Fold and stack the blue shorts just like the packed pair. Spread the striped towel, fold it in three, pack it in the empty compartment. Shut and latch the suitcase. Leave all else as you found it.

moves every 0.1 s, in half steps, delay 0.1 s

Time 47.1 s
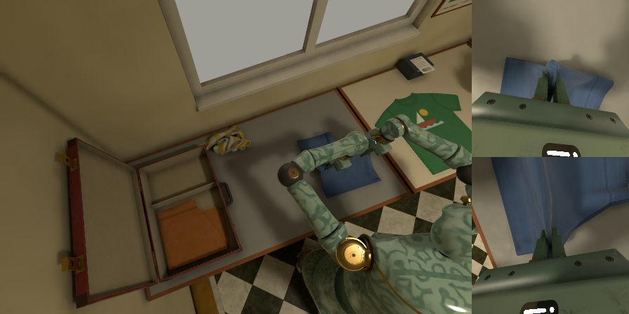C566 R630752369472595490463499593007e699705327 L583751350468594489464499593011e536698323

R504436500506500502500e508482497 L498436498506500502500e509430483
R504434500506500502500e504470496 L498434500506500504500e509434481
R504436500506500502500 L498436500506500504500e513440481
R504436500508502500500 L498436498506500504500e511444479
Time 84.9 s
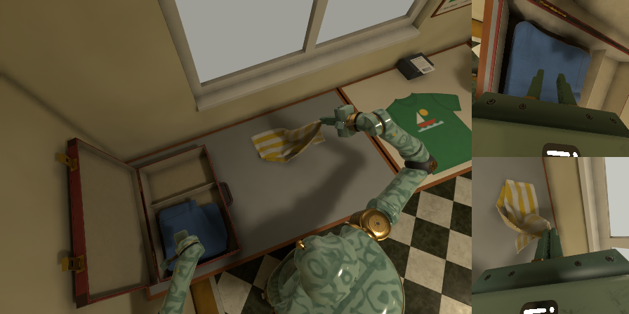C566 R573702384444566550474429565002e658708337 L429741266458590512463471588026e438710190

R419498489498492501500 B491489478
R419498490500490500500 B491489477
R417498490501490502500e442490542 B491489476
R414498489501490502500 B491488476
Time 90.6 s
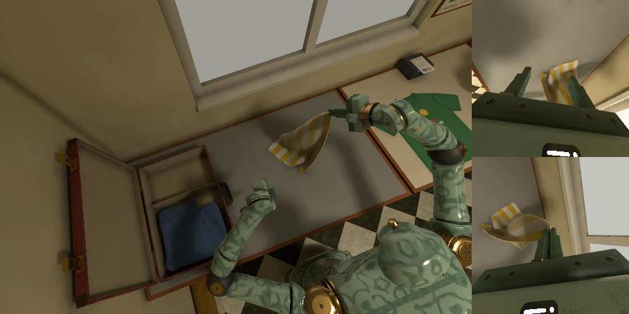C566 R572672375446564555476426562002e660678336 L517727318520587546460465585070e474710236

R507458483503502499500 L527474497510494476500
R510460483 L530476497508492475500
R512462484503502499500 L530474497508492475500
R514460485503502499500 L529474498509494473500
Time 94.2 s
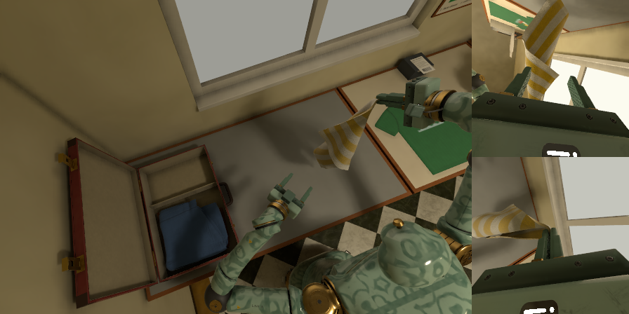C566 R592634358453561564478422558002e665654318 L544699318561528574423500563070e472715225

E481444
hold
hold
hold
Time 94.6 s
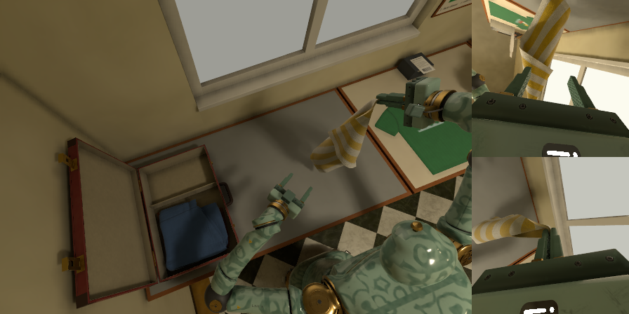C566 R592634358453561564478422558002e665654318 L544699318561528574423500563070e472715225

hold
hold
hold
hold
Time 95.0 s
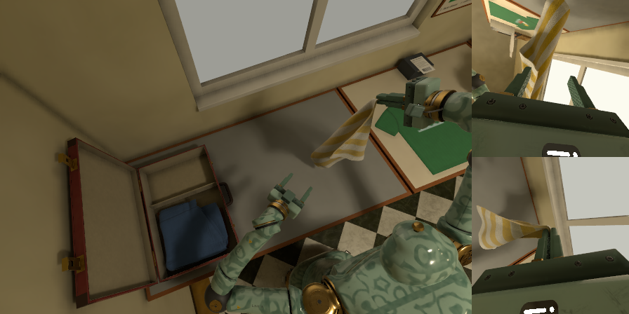C566 R592634358453561564478422558002e665654318 L544699318561528574423500563070e472715225

hold
hold
hold
hold
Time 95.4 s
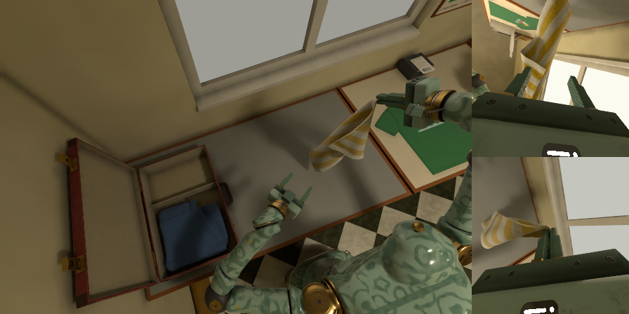C566 R592634358453561564478422558002e665654318 L544699318561528574423500563070e472715225

hold
hold
hold
hold
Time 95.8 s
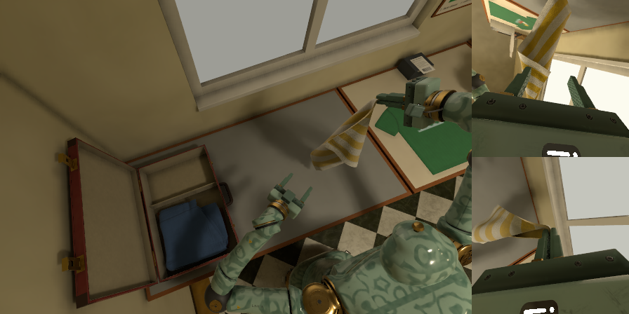C566 R592634358453561564478422558002e665654318 L544699318561528574423500563070e472715225

hold
hold
hold
hold
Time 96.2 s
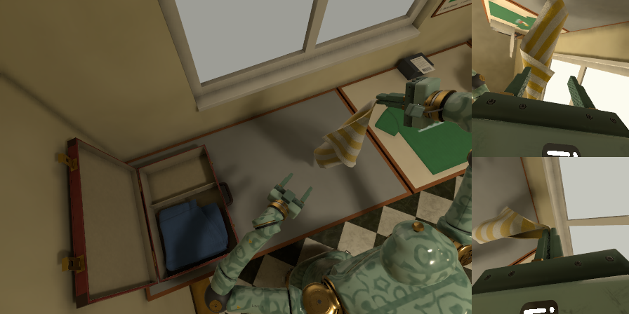C566 R592634358453561564478422558002e665654318 L544699318561528574423500563070e472715225

hold
hold
hold
hold
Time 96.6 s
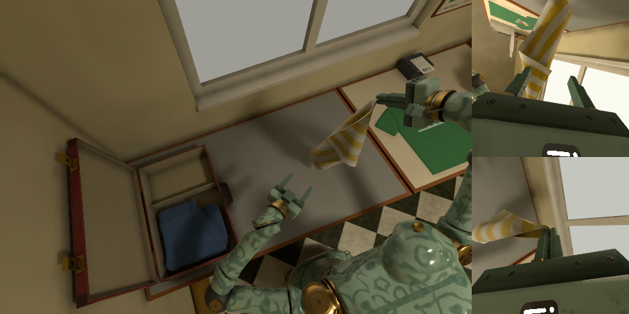C566 R592634358453561564478422558002e665654318 L544699318561528574423500563070e472715225

hold
hold
hold
hold
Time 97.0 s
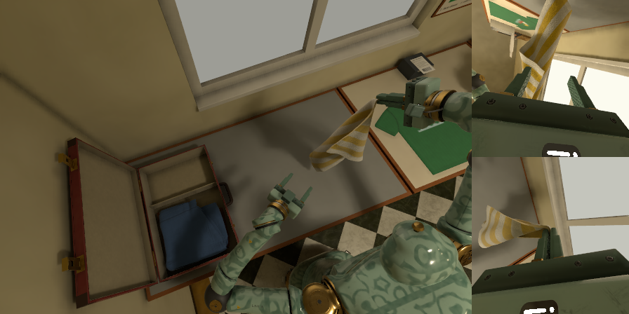C566 R592634358453561564478422558002e665654318 L544699318561528574423500563070e472715225

hold
hold
hold
hold
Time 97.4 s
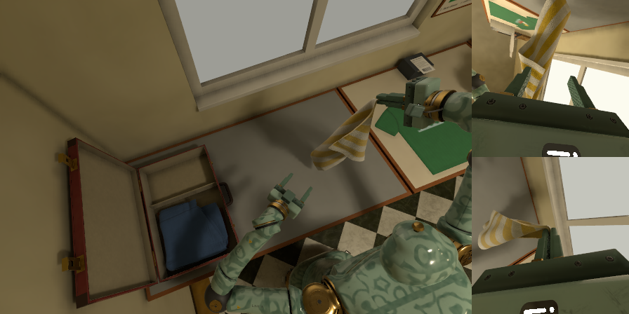C566 R592634358453561564478422558002e665654318 L544699318561528574423500563070e472715225

hold
hold
hold
hold
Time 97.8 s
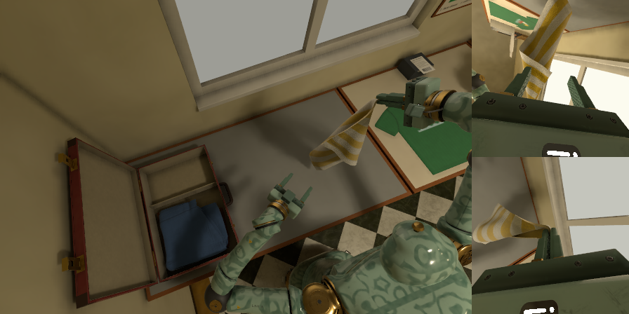C566 R592634358453561564478422558002e665654318 L544699318561528574423500563070e472715225

hold
hold
hold
hold
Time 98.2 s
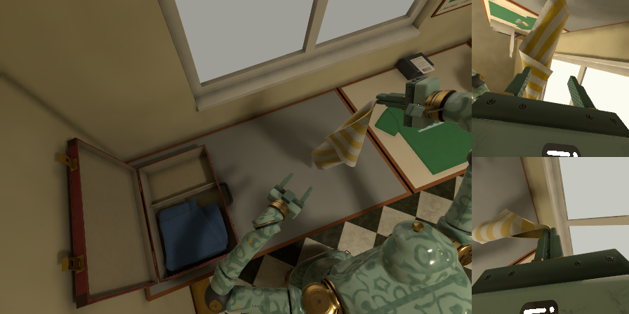C566 R592634358453561564478422558002e665654318 L544699318561528574423500563070e472715225

hold
hold
hold
hold
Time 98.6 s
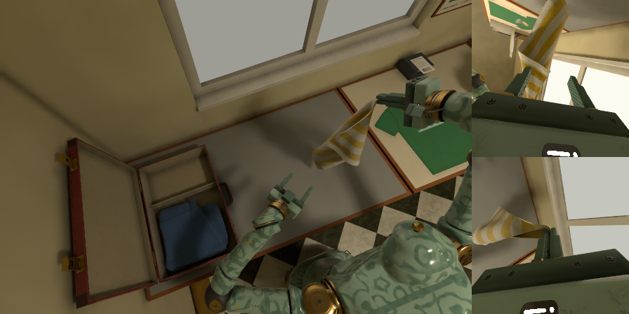C566 R592634358453561564478422558002e665654318 L544699318561528574423500563070e472715225

hold
hold
hold
hold
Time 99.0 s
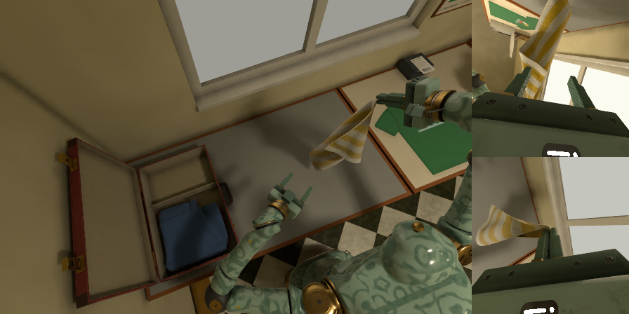C566 R592634358453561564478422558002e665654318 L544699318561528574423500563070e472715225

hold
hold
hold
hold
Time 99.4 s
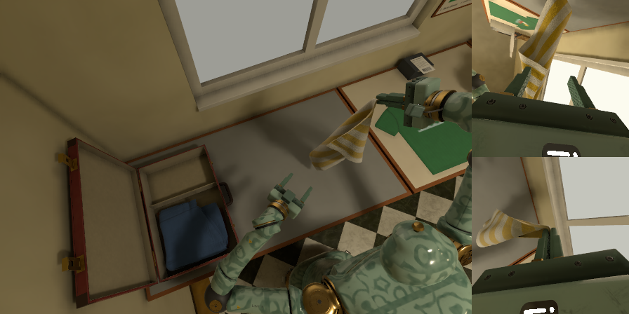C566 R592634358453561564478422558002e665654318 L544699318561528574423500563070e472715225

hold
hold
hold
hold
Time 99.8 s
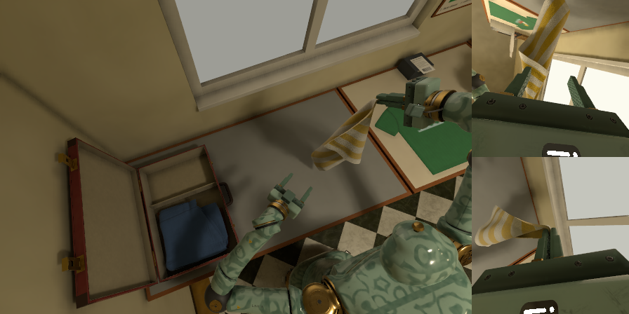C566 R592634358453561564478422558002e665654318 L544699318561528574423500563070e472715225

hold
hold
hold
hold
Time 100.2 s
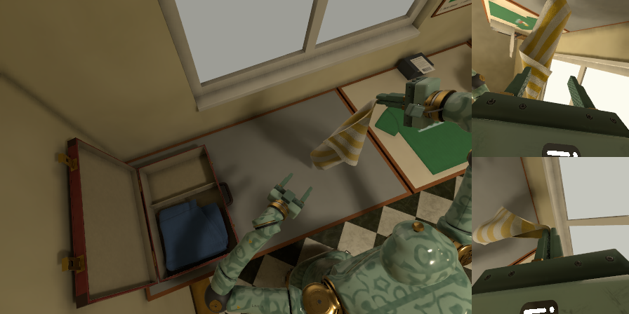C566 R592634358453561564478422558002e665654318 L544699318561528574423500563070e472715225

hold
hold
hold
hold
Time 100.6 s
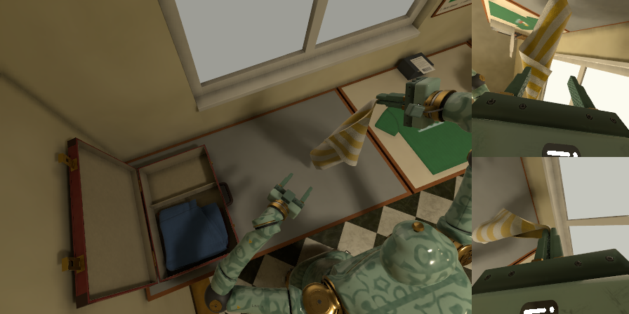C566 R592634358453561564478422558002e665654318 L544699318561528574423500563070e472715225

hold
hold
hold
hold
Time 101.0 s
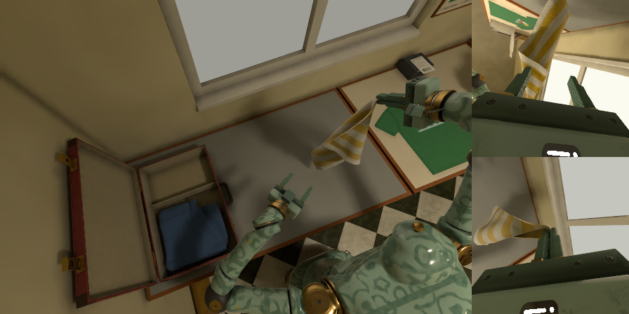C566 R592634358453561564478422558002e665654318 L544699318561528574423500563070e472715225

hold
hold
hold
hold
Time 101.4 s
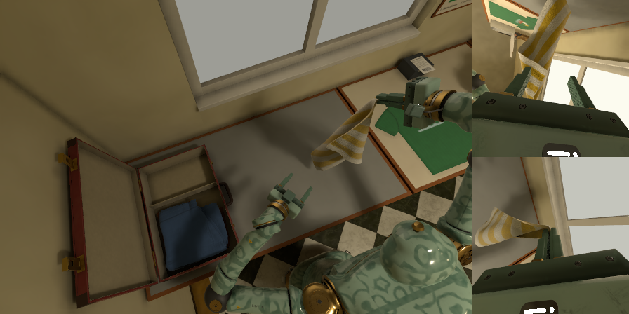C566 R592634358453561564478422558002e665654318 L544699318561528574423500563070e472715225

hold
hold
hold
hold
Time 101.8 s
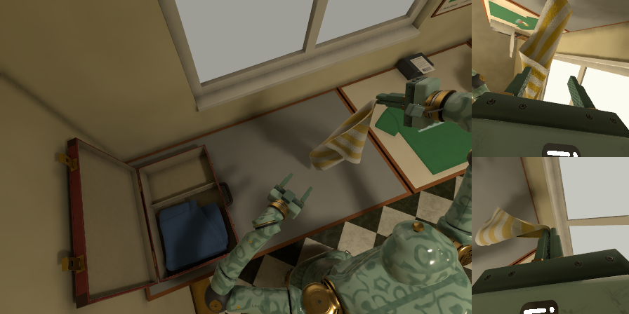C566 R592634358453561564478422558002e665654318 L544699318561528574423500563070e472715225

hold
hold
hold
hold
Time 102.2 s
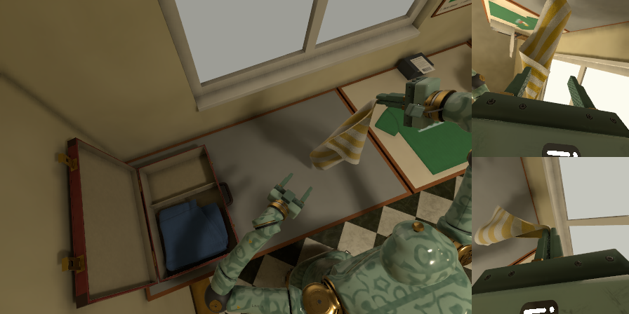C566 R592634358453561564478422558002e665654318 L544699318561528574423500563070e472715225

hold
hold
hold
hold
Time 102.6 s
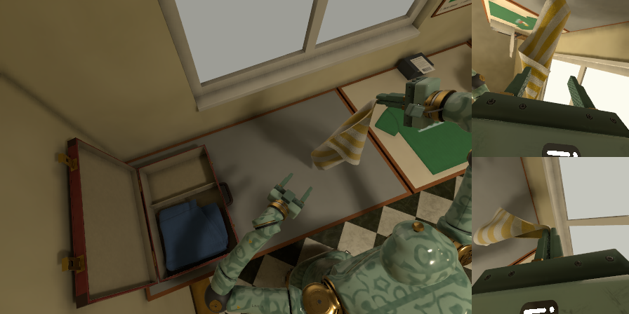C566 R592634358453561564478422558002e665654318 L544699318561528574423500563070e472715225

hold
hold
hold
hold
